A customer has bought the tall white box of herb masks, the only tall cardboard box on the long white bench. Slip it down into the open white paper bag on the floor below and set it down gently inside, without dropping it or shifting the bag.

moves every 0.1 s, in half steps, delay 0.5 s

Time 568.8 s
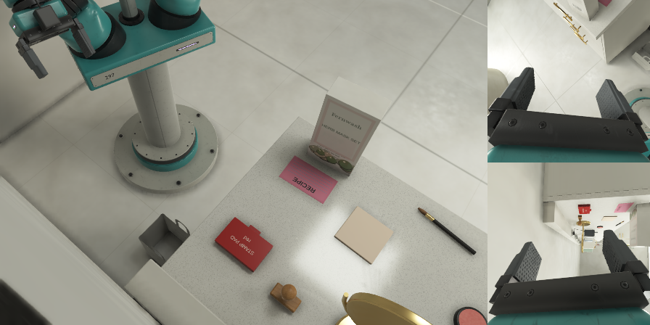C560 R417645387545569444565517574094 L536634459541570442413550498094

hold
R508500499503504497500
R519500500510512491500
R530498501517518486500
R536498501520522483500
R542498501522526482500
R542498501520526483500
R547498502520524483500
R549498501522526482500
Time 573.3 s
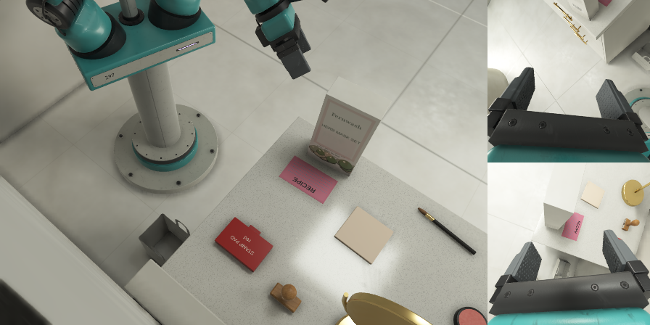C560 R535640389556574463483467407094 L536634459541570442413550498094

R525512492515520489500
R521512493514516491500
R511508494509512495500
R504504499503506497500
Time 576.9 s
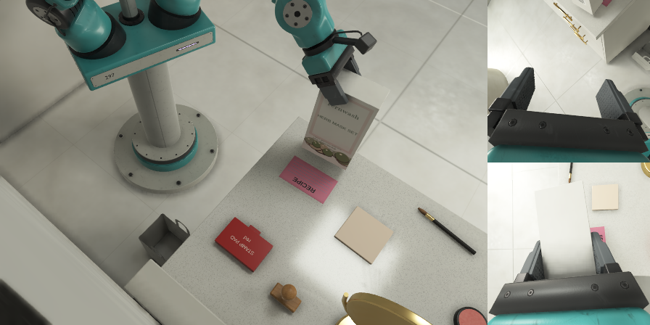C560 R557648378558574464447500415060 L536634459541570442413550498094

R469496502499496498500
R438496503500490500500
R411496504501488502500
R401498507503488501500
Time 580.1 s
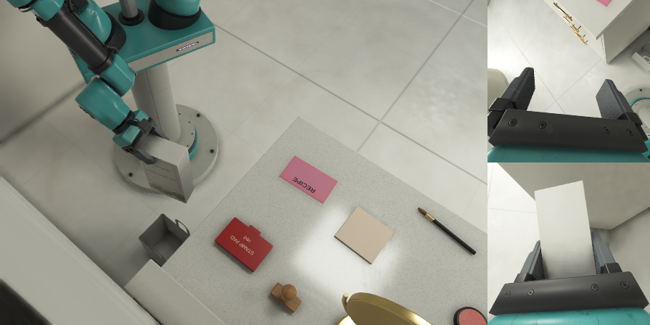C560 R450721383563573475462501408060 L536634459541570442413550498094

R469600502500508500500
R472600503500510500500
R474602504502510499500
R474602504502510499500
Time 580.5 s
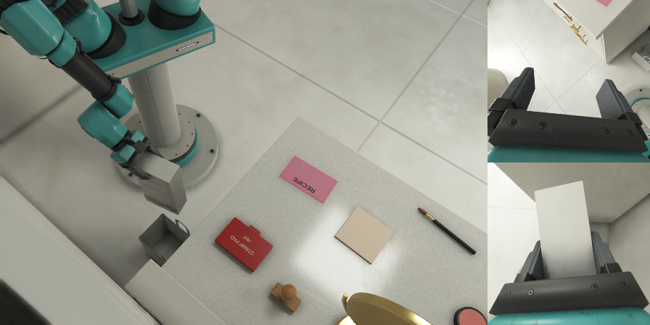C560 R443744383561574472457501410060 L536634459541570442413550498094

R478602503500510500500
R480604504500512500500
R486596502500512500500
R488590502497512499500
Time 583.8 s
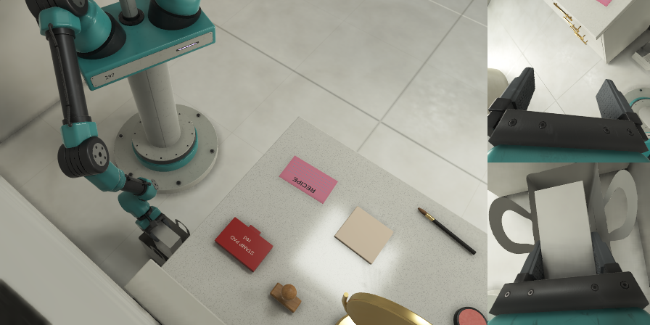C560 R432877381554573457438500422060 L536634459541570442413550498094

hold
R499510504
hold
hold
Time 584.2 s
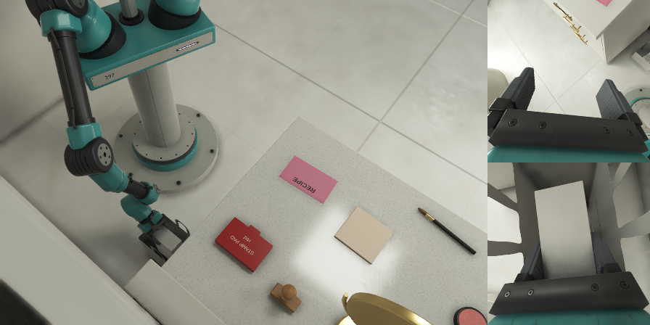C560 R432885381554573457438500422060 L536634459541570442413550498094

R501510502501500502520
hold
hold
hold
hold
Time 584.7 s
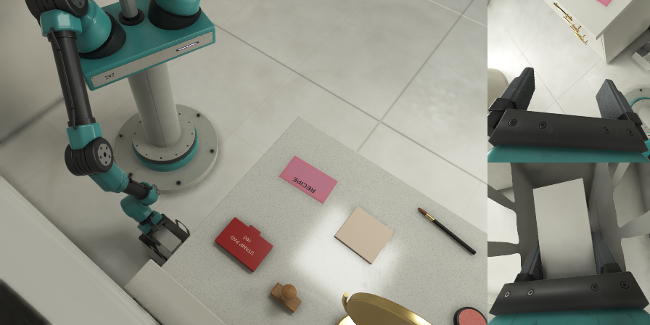C560 R431886380554572457438500422060 L536634459541570442413550498094

hold
R497486503
R492462507
R485438511
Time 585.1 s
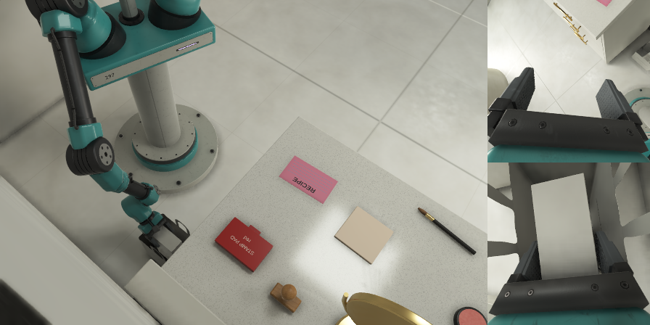C560 R431888381554573457438500422078 L536634459541570442413550498094

R480418515
R478406518
R477400518
R477402518500500500514
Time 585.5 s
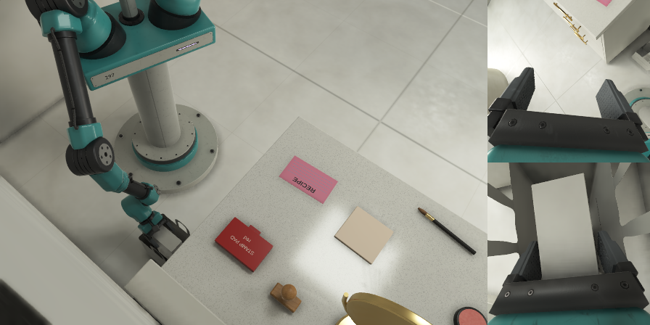C560 R431887381553573457438500422080 L536634459541570442413550498094

R478408516
R482418514
R485434513
R490458509
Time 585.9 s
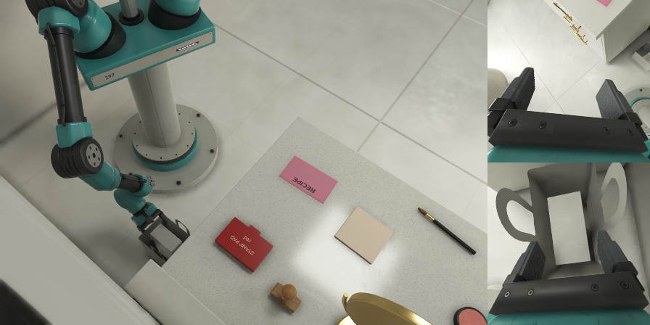C560 R428872384553573457438499422080 L536634459541570442413550498094

hold
R500496500
hold
R500500500
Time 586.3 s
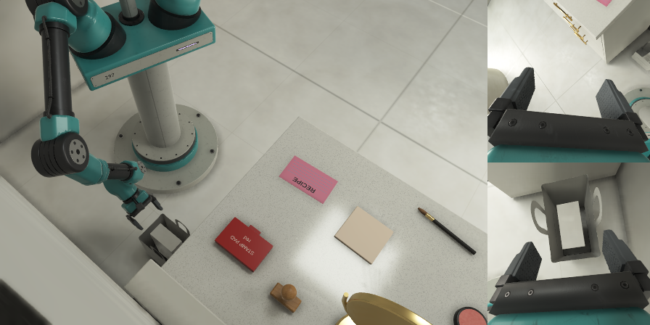C560 R422849388553573457437499422094 L536634459541570442413550498094

hold
hold
hold
hold
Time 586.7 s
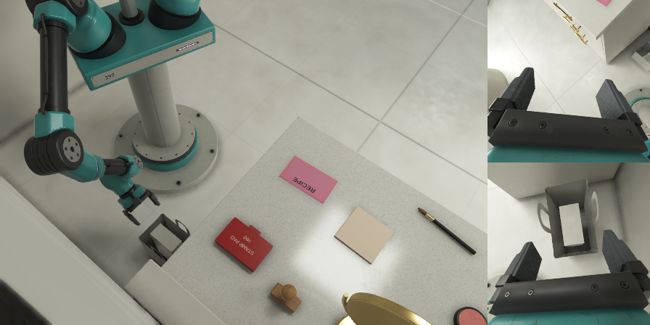C560 R421844389553573457438499422094 L536634459541570442413550498094

hold
hold
hold
hold
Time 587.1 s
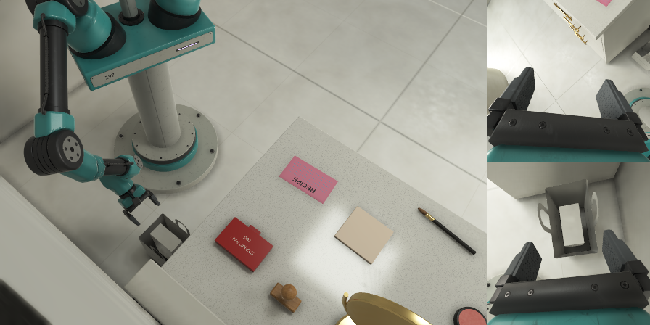C560 R421844389553573457438499422094 L536634459541570442413550498094

hold
hold
hold
hold
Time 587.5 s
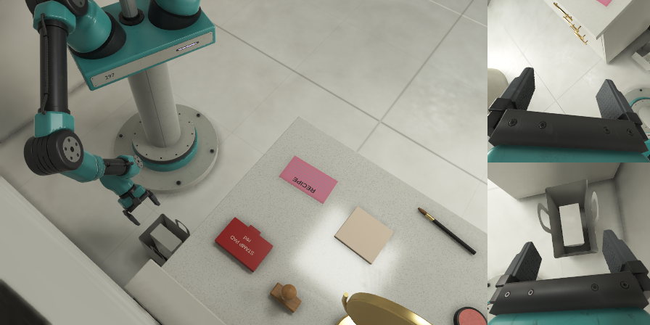C560 R421844389553573457438499422094 L536634459541570442413550498094

done
